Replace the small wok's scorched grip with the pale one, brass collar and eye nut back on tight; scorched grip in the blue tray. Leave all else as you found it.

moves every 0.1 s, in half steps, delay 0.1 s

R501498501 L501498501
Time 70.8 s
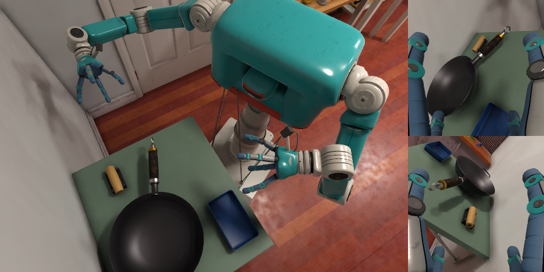C565 R419666366547517413412505453126t500427623i572500623m500572623r428500623e443677462 L532655299407534511507487599126t500573623i573500623m500427623r427500623e613702294

R501492501 L501492501e506494497
R501480501e504502490 L501480501e518476490
R501466501e507496481 L501466501e526458486
R500456500e505482483 L501456501e526444486
R500444500e502470486 L501446501e521438484
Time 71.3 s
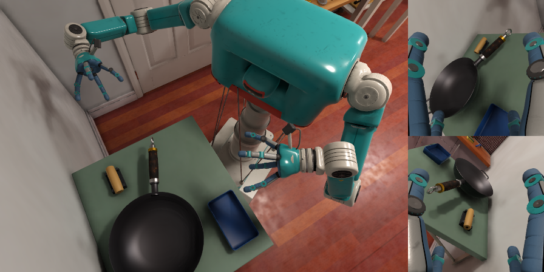C565 R419661366547517413412505453126t500427623i572500623m500572623r428500623e444677460 L532650299407534511507487599126t500573623i573500623m500427623r427500623e616697292

R501446501e501468487 L501446501e517440485
R501450501e502468489 L500452500e515444490
R501456501e503468491 L499456501e515450495
R501456501e503466491 L501456501e515450495
R500458500e504466493 L501458501e514452497
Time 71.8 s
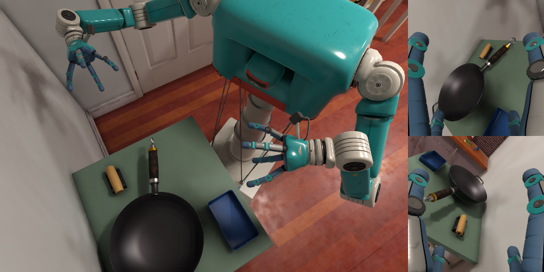C565 R419648366547517413412505453126t500427623i572500623m500572623r428500623e444668457 L532637299407534511507487599126t500573623i573500623m500427623r427500623e621681288

R500456500e503466491 L501456501e515450495
R500456500e503466491 L501456501e515448492
R501458501e503468491 L501458501e517448494
R501468501e507472493 L500466500e521454498
R501480501e508484491 L500480500e523468502
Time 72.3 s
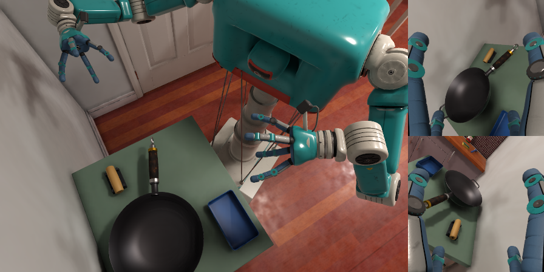C565 R419637366547517413412505453126t500427623i572500623m500572623r428500623e445659455 L532626299407534511507487599126t500573623i573500623m500427623r427500623e625667287

L501494501e516486501
hold
hold
hold
R501496501
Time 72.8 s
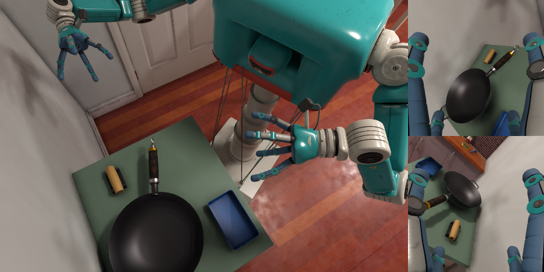C565 R419636366547517413412505453126t500427623i572500623m500572623r428500623e446657453 L532626299407534511507487599126t500573623i573500623m500427623r427500623e628663287

B500500504
B500500516
B500500533
R503496500 B500501548
L503498500 B500502559
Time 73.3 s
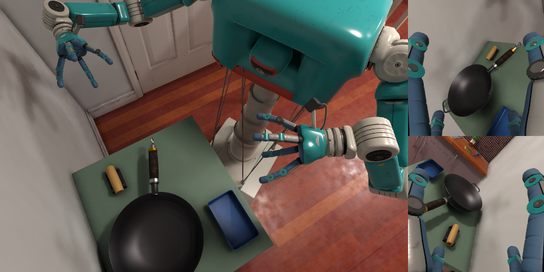C565 R421636355554517417416505446126t500427623i572500623m500572623r428500623e441657444 L539625297406534504499487599126t500573623i573500623m500427623r427500623e635663292

R501498496 B500503568
R500498497 B500504572
B500506570
R500498500 B500508566
B500510558
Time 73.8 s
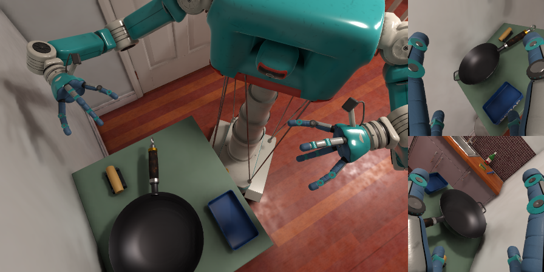C565 R433636321572517433431505427126t500427623i572500623m500572623r428500623e431657412 L562625293408534481475487596126t500573623i573500623m500427623r427500623e656663312

B500512546
R499498501 B501514531
R499498501 B501515515
R497498503 L499498499
hold
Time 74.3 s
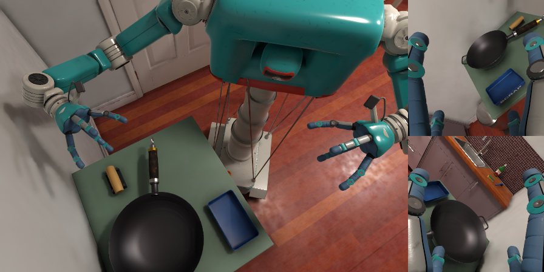C565 R440636307579517441439505421126t500427623i572500623m500572623r428500623e429657398 L571626293410534472465487593126t500573623i573500623m500427623r427500623e663663322

hold
hold
hold
hold
hold
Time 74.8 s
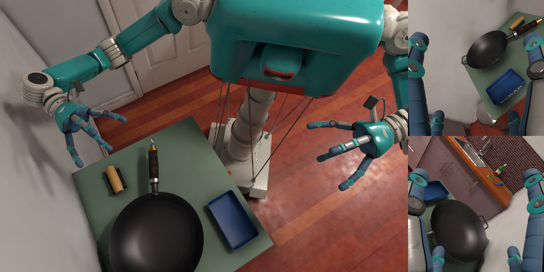C565 R440636308579517440439505421126t500427623i572500623m500572623r428500623e429657399 L571626293410534472466487593126t500573623i573500623m500427623r427500623e663663321

hold
hold
R503510514501506496500t500502500i498500500m500498500r502500500 B500500500
R507524531504512493500t500511500i489500500m500489500r511500500
R511538549508516488500t500512500i488500500m500488500r512500500
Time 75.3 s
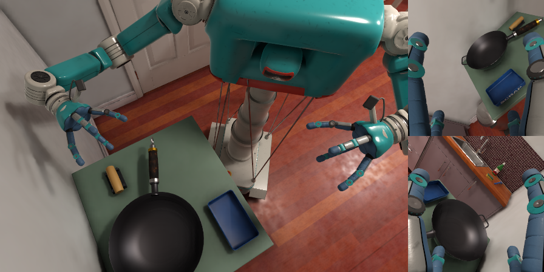C565 R440639310576515437436508424125t500431624i569500624m500569624r431500624e430660404 L571626293410534472466487593126t500573623i573500623m500427623r427500623e663663321

R515544560508520486500t500511499i489500499m500489499r511500499
R515552563508522483500t500507499i490500499m500490499r510500499
R515554563509524481500t500506500i489500500m500489500r511500500
R516554565511524483500t500505500i488500500m500488500r512500500
R516554565511522483500t500505500i488500500m500488500r512500500
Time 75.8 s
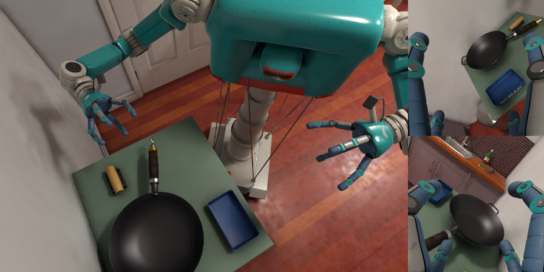C565 R443652325565511425425523438096t500444623i553500623m500553623r447500623e441668423 L571625293410534472466487593126t500573623i573500623m500427623r427500623e663663321

R516554565511522483500t500506500i488500500m500488500r512500500
R516556565511522483500t500508500i489500500m500489500r511500500
R516554565509524484500t500509500i495500500m500495500r505500500
R516552562508524483500t500509500i496500500m500496500r504500500
R516554562509522481500t500509500
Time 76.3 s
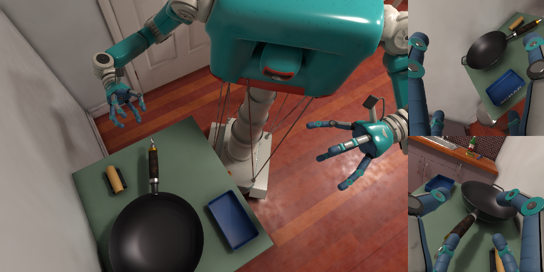C565 R448668344547509412418542460070t500456623i539500623m500539623r461500623e465673448 L571625293410534472466487593126t500573623i573500623m500427623r427500623e663663321

R516556562511522483500t500503500i492500499m500492499r508500499
R516556562512526481500t500511498i480500495m500480495r520500495
R517556557512528478500t500503500i496500500m500496500r504500500
R515556542512530478500i505500501m500505501r495500501
R511552524512530478500
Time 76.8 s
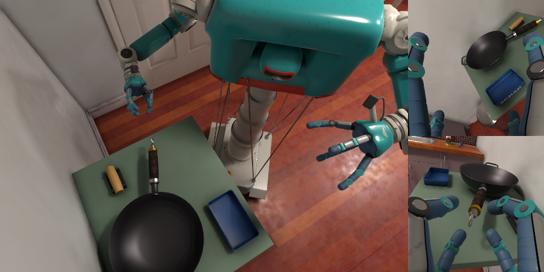C565 R451684358526512404421560486053t500464623i530500622m500530622r470500622e489671460 L571625293410534472466487593126t500573623i573500623m500427623r427500623e663663321

R509540505514526480500
R505528491511522483500t500499500
hold
R500502497503504497500
hold
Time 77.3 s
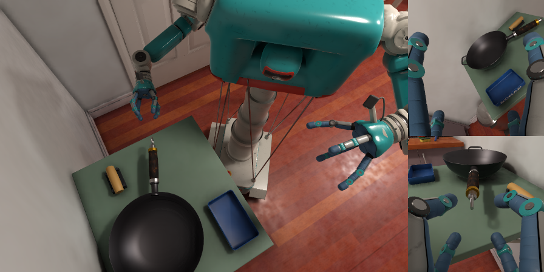C565 R452691358513516402428570502061t500463623i537500623m500537623r463500623e496671461 L571625293410534472466487593126t500573623i573500623m500427623r427500623e663663321

R500498500500500500500
R501498499498500496500t500504500i496500500m500496500r504500500
R503504494501502479500t500512500i489500500m500489500r511500500
R504510490502504458500t500509500i491500500m500491500r509500500
R507516484501506435500t500508498i488500497m500488497r512500497
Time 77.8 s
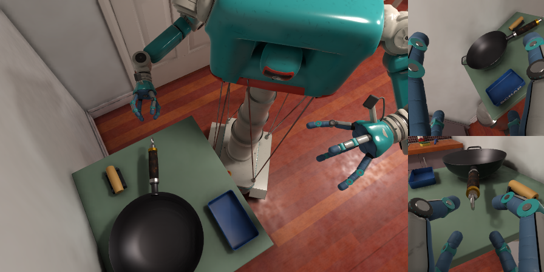C565 R452692357514515402440580504045t500471623i530500623m500530623r470500623e495671460 L571625293410534472466487593126t500573623i573500623m500427623r427500623e663663321

R509518479502508416500t500502500i497500500m500497500r503500500
R509520476503508407500t500507498i490500497m500490497r510500497
R508522474501508405500t500515494i479500491m500479491r521500491
R509522476501510405500t500501500i497500500m500497500r503500500
R509520473503510409500t500496502i507500503m500507503r493500503
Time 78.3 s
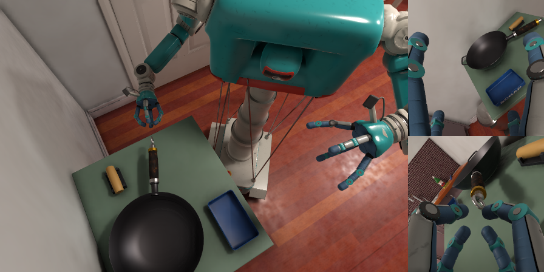C565 R455698350515504401520598506016t500483619i513500618m500513618r487500618e492674457 L571625293410534472466487593126t500573623i573500623m500427623r427500623e663663321

R509514464503506426500
R509506456503502448500t500496502
R508500450503502465500i503500501m500503501r497500501
R507500452504502476500
R506498456502500480500
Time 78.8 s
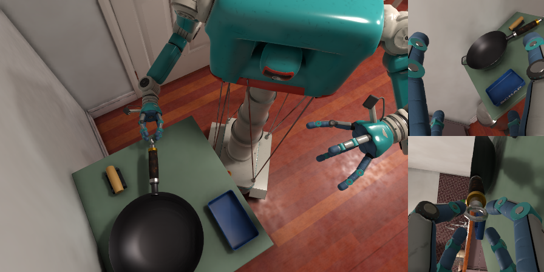C565 R457700338512500401562578507037t500475623i525500623m500525623r475500623e487678451 L571625293410534472466487593126t500573623i573500623m500427623r427500623e663663321

R504498460502500483500
R502498474502500489500
hold
hold
hold
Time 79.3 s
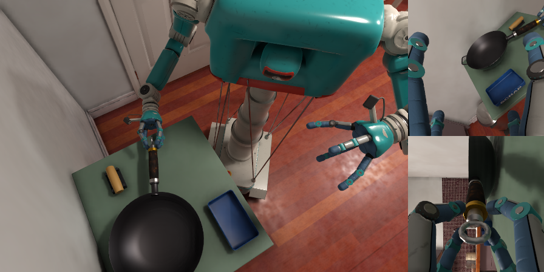C565 R458701333512500401569572509037t500475623i525500623m500525623r475500623e483679448 L571625293410534472466487593126t500573623i573500623m500427623r427500623e663663321

hold
hold
R501494501
hold
hold
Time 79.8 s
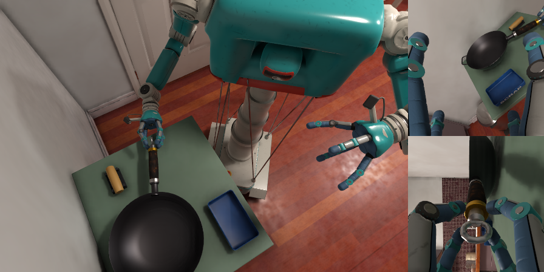C565 R458700333512500401569572509037t500475623i525500623m500525623r475500623e483679448 L571625293410534472466487593126t500573623i573500623m500427623r427500623e663663321

hold
R499498501t500508500i491500500m500491500r509500500
R499498501500500503500t500512500i488500500m500488500r512500500
R499498504t500512500i487500500m500487500r513500500
R499498504500500503500t500506500i494500499m500494499r506500499
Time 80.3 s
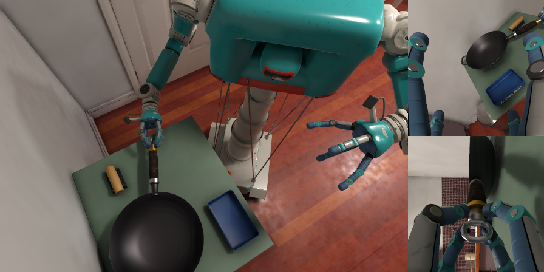C565 R457700333512500401568573509022t500483623i518500624m500518624r482500624e483679448 L571625293410534472466487593126t500573623i573500623m500427623r427500623e663663321

R499498501499500504500t500508496i487500494m500487494r513500494
R500498500497500509500t500504497i492500495m500491495r508500495
R500498500498500514500t500505497i492500496m500490495r509500496
R500498500497500527500t500505498i492500496
R500498500492500561500t500507497i490500495m500490495r509500496
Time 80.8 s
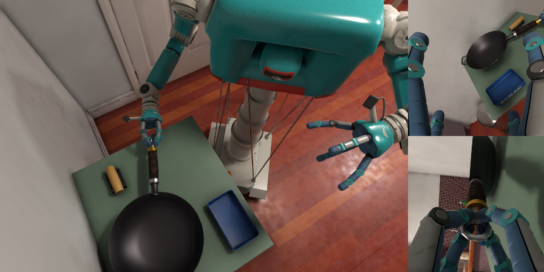C565 R457700333512500401561578508011t500488622i512500622m500512622r489500622e484679448 L571625293410534472466487593126t500573623i573500623m500427623r427500623e663663321

R500498500487500595500i489500495m500489495r510500495
R500498500485500612500t500508496i487500494m500488494r512500494
R500498500486500616500t500509495i486500492m500486493r513500493
R500498500485500615500i485500492m500485492r515500492
R500498500485498615500t500510494i484500490m500484491r516500491
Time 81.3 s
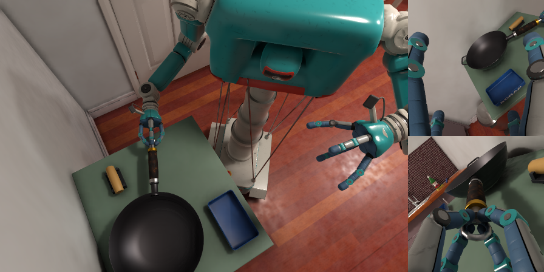C565 R457700334512500401476597497010t500489622i511500622m500512622r489500622e493683443 L571625293410534472466487593126t500573623i573500623m500427623r427500623e663663321

R500498500485498615500t500511494i483500490m500483490r517500490
R500498500484500617500i481500489m500482489r518500489
R500498500484500617500t500512493i480500488m500481488r520500488
R500498500485500615500i479500487m500479487r521500487
R500498500486498616500t500513492i478500485m500478486r522500486
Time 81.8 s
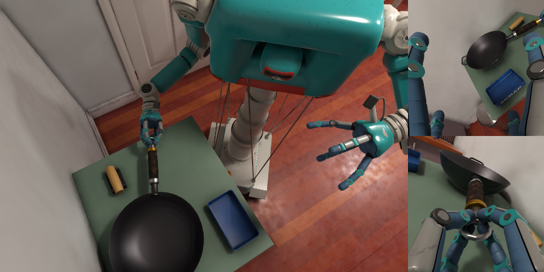C565 R457700334512500401402514488009t500490622i511500622m500512622r489500622e502686436 L571625293410534472466487593126t500573623i573500623m500427623r427500623e663663321

R501498499486498616500t500514491i477500484m500477485r523500484
R501498499484498617500t500514492r523500485
R501498499484500617500t500515491i476500484m500476484r524500484
R501498499485500615500t500516489i474500481m500474481r526500481
R501498499486500608500i473500480m500473480r527500480
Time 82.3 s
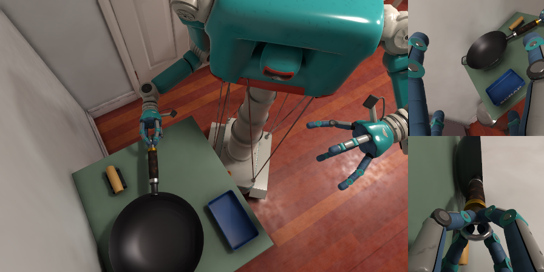C565 R457700334512500401433427492008t500491621i511500622m500511622r488500623e506687433 L571625293410534472466487593126t500573623i573500623m500427623r427500623e663663321

R499498499491498568500t500517488i472500479m500472479r528500479
R499498499498498526500i472500478m500471478r529500478
Rt500517488i471500477m500470477r530500477
R501498499500500500500t500516489i472500478m500471478r529500478
Rt500518487i469500474m500468474r532500474
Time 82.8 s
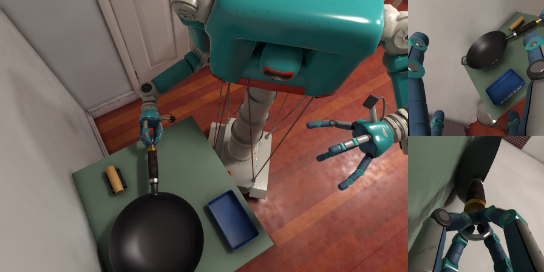C565 R457700334513501401468405495006t500492620i511500622m500511622r488500623e507687431 L571625293410534472466487593126t500573623i573500623m500427623r427500623e663663321

Rm500468473r533500473
Rm500468474r532500473
R500498497500498497500t500510493i477500483m500477483r524500483
R500498497500496494500t500495500i497500495m500496495r504500495
R498498496501498484500t500484503i512500500m500512500r489500500
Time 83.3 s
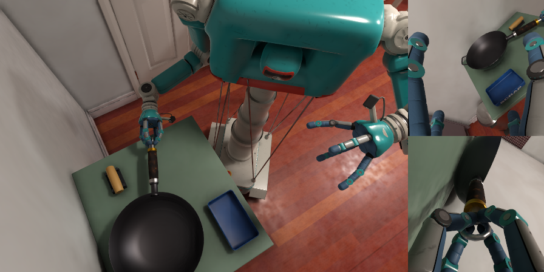C565 R457700334513501401467406495006t500492620i511500622m500511622r488500623e507687431 L571625293410534472466487593126t500573623i573500623m500427623r427500623e663663321

R498498496503498470500t500481504i516500501m500515501r486500501
R499498499508500436500t500482504i517500503m500517502r484500502
R500498500514500403500t500493501i509500501m500509501r491500501
R501498501516500386500t500499500i503500500m500502500r497500500
R500496500516500383500t500502500i499500500m500499500r501500500
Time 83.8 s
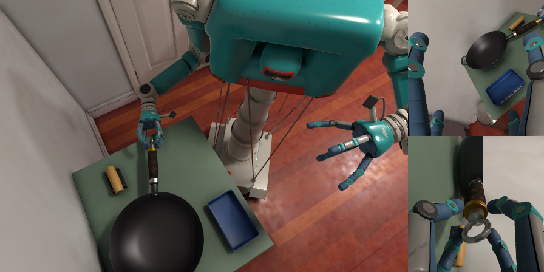C565 R457700333514500401416447488041t500473623i526500623m500527623r474500623e503687433 L571625293410534472466487593126t500573623i573500623m500427623r427500623e663663321

R500498497518502382500t500502500
R500498497518502382500
R501498499516500383500
R501498499516500383500
R501498499518500382500
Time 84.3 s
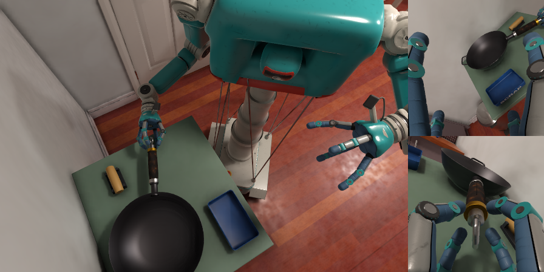C565 R457700332514500401410541487038t500475623i525500623m500526623r475500623e499686437 L571625293410534472466487593126t500573623i573500623m500427623r427500623e663663321

R500496500518500382500
R500498500516502383500
R500498497516502383500
R500498497516500383500
R501498499516500383500
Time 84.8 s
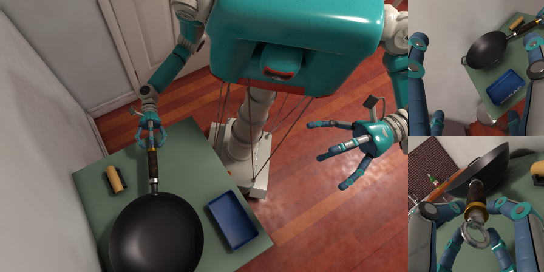C565 R457700331514500401505600500038t500475623i525500623m500525623r475500623e490683443 L571625293410534472466487593126t500573623i573500623m500427623r427500623e663663321

R501498499518500382500e453482524
R501496499518500382500
R500498500518500385500
R500498500517500392500
R500498500511500430500
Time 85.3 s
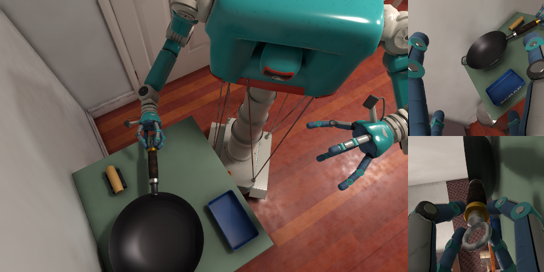C565 R457700331514500401589543513038t500475623i525500623m500525623r475500623e478678448 L571625293410534472466487593126t500573623i573500623m500427623r427500623e663663321

hold
R499498501500500497500
hold
Rt500504500i496500500m500497500r504500500
Rt500512500i488500500m500489500r511500500
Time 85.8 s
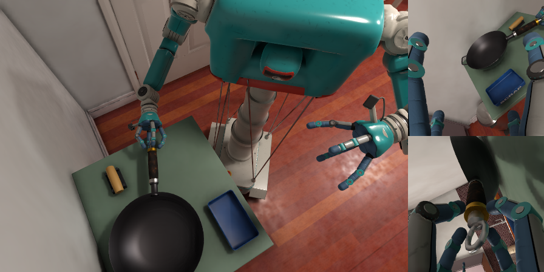C565 R457700331514500401594533514037t500475623i525500623m500525623r475500623e477678448 L571625293410534472466487593126t500573623i573500623m500427623r427500623e663663321

R501496499499502501500t500512500m500489500r512500500
R501496499497502506500t500511500i488500500m500488500r512500500
R501498499499500510500i494500500m500495500r505500500
R501498499499500516500t500502499i498500499m500499499r502500499
R501498499497500527500t500511494i485500491m500485492r515500491
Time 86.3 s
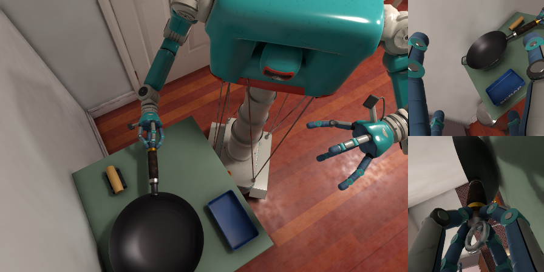C565 R457700331514500401592537513017t500486624i515500625m500516624r485500624e478678448 L571625293410534472466487593126t500573623i573500623m500427623r427500623e663663321

R501498499492500561500t500518488i474500482m500474483r526500482
R501498501486500597500t500520487i472500481m500472481r528500481
R501498501484500614500m500472481r528500481
R500500503484500617500t500520486i471500479m500470478r530500478
R499498501484500617500t500521486i471500478m500470478
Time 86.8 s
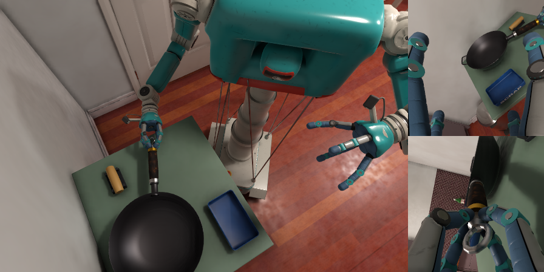C565 R458700331513500401532595504013t500488623i513500622m500514622r487500623e488682444 L571625293410534472466487593126t500573623i573500623m500427623r427500623e663663321

R499498501484500617500r530500477
R500498503484500617500i470500478m500470478r531500477
R500498503484500617500
R500498503484500617500
R500498503484500617500
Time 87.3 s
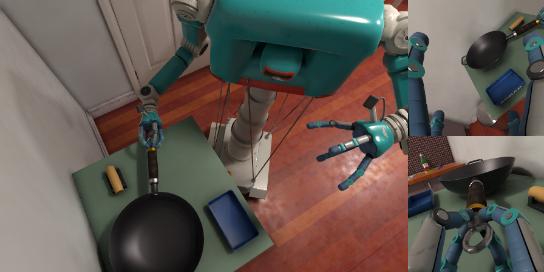C565 R458700331513499401432573490013t500488622i513500622m500514622r487500622e497686438 L571625293410534472466487593126t500573623i573500623m500427623r427500623e663663321

R497498503484498617500
R497498503484498619500
R499498504482500618500
R500498503484500617500
R500496503484500617500
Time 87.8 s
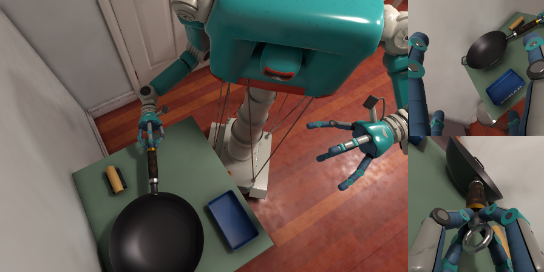C565 R457700331514500401405473487013t500488622i513500622m500514622r487500622e502687433 L571625293410534472466487593126t500573623i573500623m500427623r427500623e663663321

R500496503482500618500
R500496503482500618500
R500496503485500609500
R500496503491500568500
R500496503495500526500
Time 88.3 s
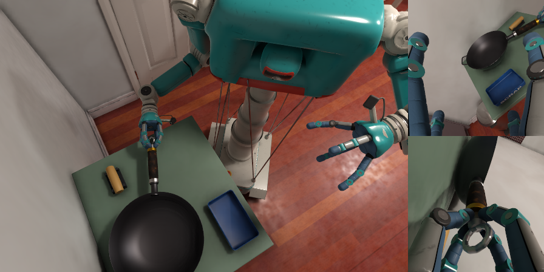C565 R457700331513500401466406495013t500488622i513500622m500514622r487500622e506688429 L571625293410534472466487593126t500573623i573500623m500427623r427500623e663663321

hold
hold
R500496503500498497500t500516490i476501485m500476484r524501484
R499496504501498490500t500506497i491500496m500491496r509500496
R497496503505498472500t500499500i501500500m500501500r499500500
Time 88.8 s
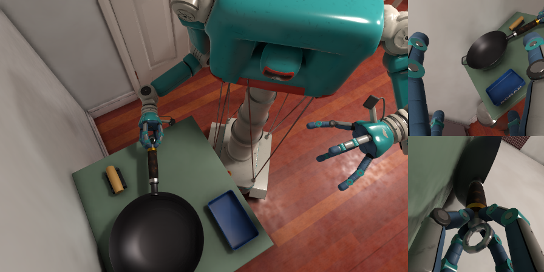C565 R457700331514500401467406495013t500488623i513500623m500514622r487500622e506688429 L571625293410534472466487593126t500573623i573500623m500427623r427500623e663663321

R497496503507500449500t500498500i502500500m500502500r498500500
R499496501512500420500t500497499i503500499m500503499r497500499
R501496501515500399500t500497499i503500499m500503499r497500499
R501496501517500389500t500492500i507500500m500507500r493500500
R500498500516500386500t500493501i506500501m500505501
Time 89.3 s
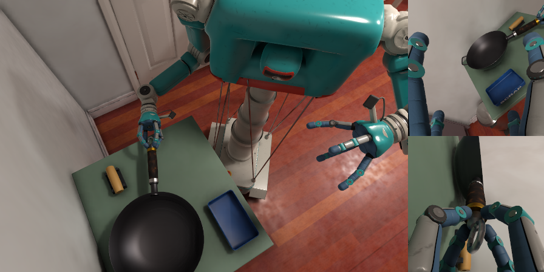C565 R457700331515500401412455487024t500482623i518500622m500519622r482500622e502687433 L571625293410534472466487593126t500573623i573500623m500427623r427500623e663663321

R500498500516500386500
R500498500518500385500t500499500i502500500
R500498500518502385500
R500498503516502386500
R500498503516500386500
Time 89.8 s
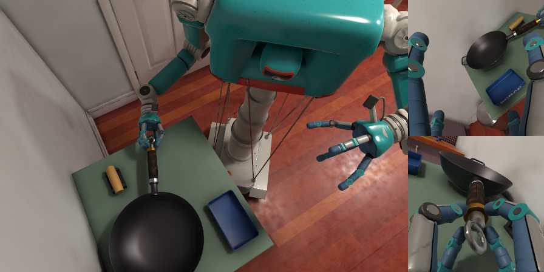C565 R457700331514500401418556488031t500478623i522500623m500522623r477500623e498686437 L571625293410534472466487593126t500573623i573500623m500427623r427500623e663663321

R500498500516500386500
R500498500518500388500
R501498501516500386500
R501498501516500386500
R500498500516500386500
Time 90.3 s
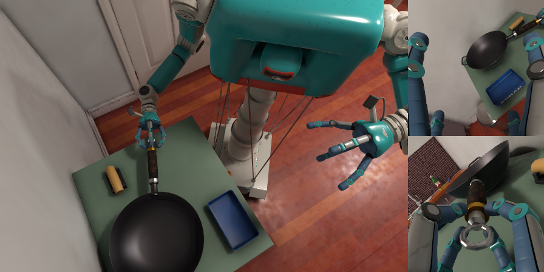C565 R457700331514499401509600501031t500478623i523500623m500522623r477500623e490683442 L571625293410534472466487593126t500573623i573500623m500427623r427500623e663663321

R499498501516500386500
R499498501518500385500e454480523
R500496500518500388500
R500496500517500395500
R501498501511500433500
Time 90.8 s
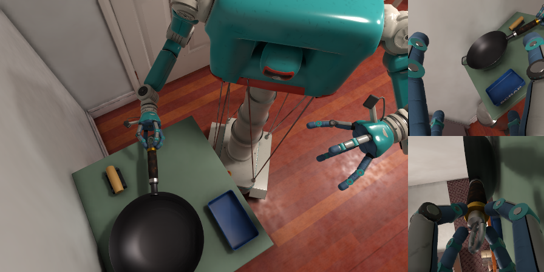C565 R457700331514500401585551512031t500478623i523500623m500522623r477500623e481679447 L571625293410534472466487593126t500573623i573500623m500427623r427500623e663663321

R501498501504500476500
hold
hold
R500498500499500504500t500504500i496500500m500496500r504500500
R499498499497500509500t500512500i489500500m500488500r511500500
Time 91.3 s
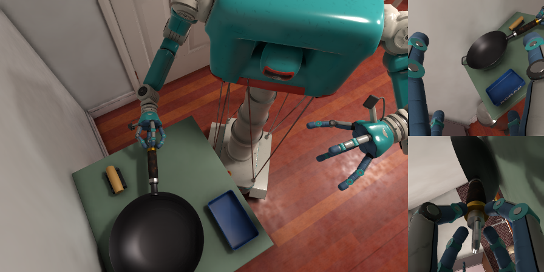C565 R457700331514500401593533514031t500478623i523500623m500522623r477500623e477678448 L571625293410534472466487593126t500573623i573500623m500427623r427500623e663663321

R499498499498500514500i489500500r511500500
R500498500497500527500t500503499i495500498m500495498r505500498
R501498501492500561500t500511493i483500490m500483489r516500490
R500498500486500597500t500520485i472500479m500471478r528500479
R500496500484500614500t500525481i467500473m500467473r532500474
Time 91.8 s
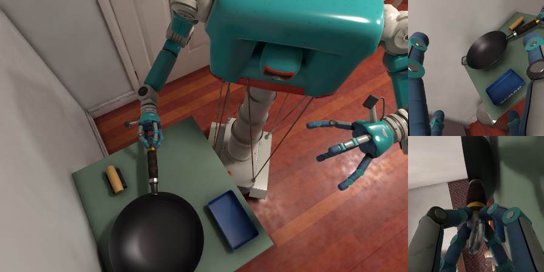C565 R457700331514500401569571510013t500487622i513500621m500513622r487500621e483680446 L571625293410534472466487593126t500573623i573500623m500427623r427500623e663663321

R500498503482500618500t500525482i467500473m500467473r532500474
R500498503481500617500m500467472
R500498503482500615500r532500474
R499498504482500618500t500524482
R499498504482500618500
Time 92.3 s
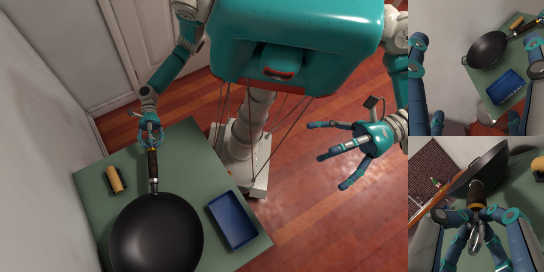C565 R457700331514500401480598497012t500487621i513500621m500513621r487500621e492684441 L571625293410534472466487593126t500573623i573500623m500427623r427500623e663663321

R499498504482500618500
R500498503484500617500
R500498503484500617500
R499496504482500618500
R499496504482500618500
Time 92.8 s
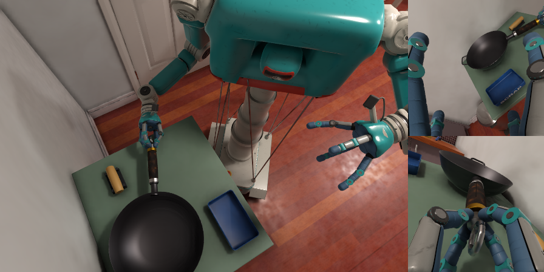C565 R457700331514500401405527486012t500487621i513500621m500513621r487500621e499686435 L571625293410534472466487593126t500573623i573500623m500427623r427500623e663663321

R499498504482500618500
R500498503482498618500
R499498504482498618500
R499498504482500618500
R499498504485500609500
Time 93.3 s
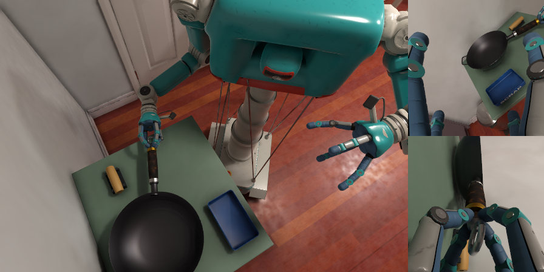C565 R457700331514500401441420492012t500487621i513500621m500513621r487500621e505688430 L571625293410534472466487593126t500573623i573500623m500427623r427500623e663663321

R500496503489500570500
R500496503495500526500
hold
hold
R499498504501500496500t500519487i474499481m500473481r525499482
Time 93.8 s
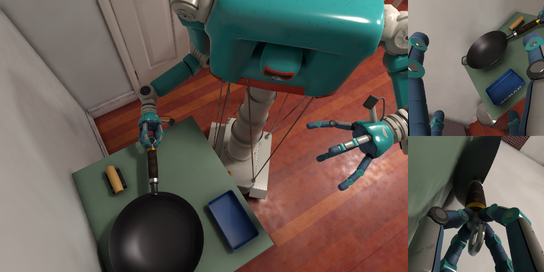C565 R457700331514500401468405496012t500487621i513500621m500513621r487500621e506688429 L571625293410534472466487593126t500573623i573500623m500427623r427500623e663663321

R499498504501500490500t500507496i490500495m500490495r510500495
R499498504503500473500t500499500i501500500m500501500r499500500
R499498504508500450500t500498500i502500500m500502500r498500500
R497498503512500420500t500497500i503500500m500503500r497500500
R499496501514500398500t500496500i503500500m500503500r497500500
